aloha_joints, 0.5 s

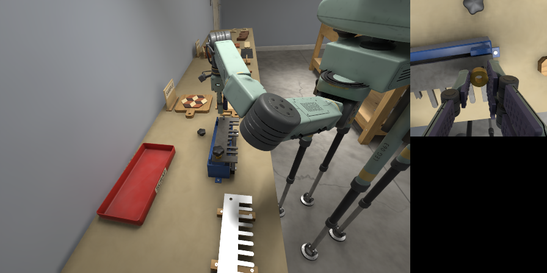R joints -21 106 69 119 65 100 -64, 508 -258 158, 0 0 -100, -63 -78 0, 20. Torso joints 617. Base. Camera 776 344 565, -22 -73 -65, -93 36 -8
[-0.364, 1.851, 1.200, 2.075, 1.141, 1.746, -1.119, 0.17, 0.617, 0.000, 0.000, 0.000]

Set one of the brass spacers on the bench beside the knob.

[-0.395, 1.788, 1.292, 1.949, 1.261, 1.740, -0.616, 0.00, 0.618, 0.000, 0.000, 0.000]
